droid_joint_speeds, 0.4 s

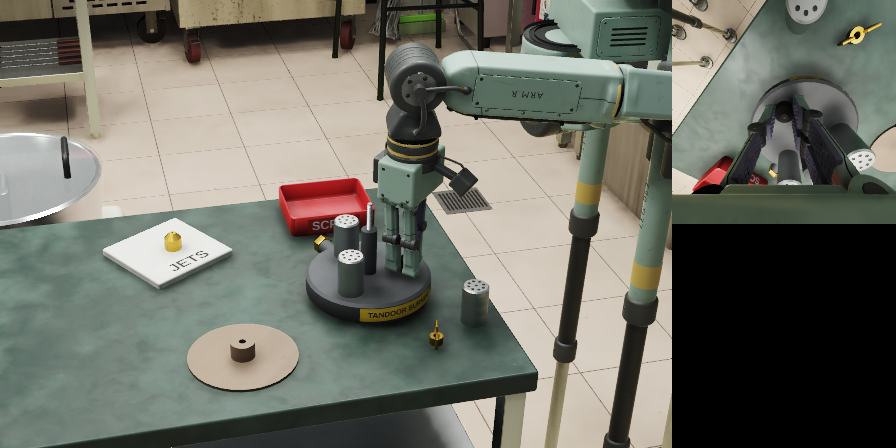R joints -105 111 78 105 66 96 -145, 529 341 54, 0 0 -100, 62 78 -1, 21. Torso joints 546. Base. Camera 784 1562 803, -11 -86 -49, -99 13 0

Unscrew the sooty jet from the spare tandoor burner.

[-0.01, 0.02, 0.01, 0.01, -0.02, -0.03, -0.75, 1.00, 0.002, 0.000, 0.000, 0.000]
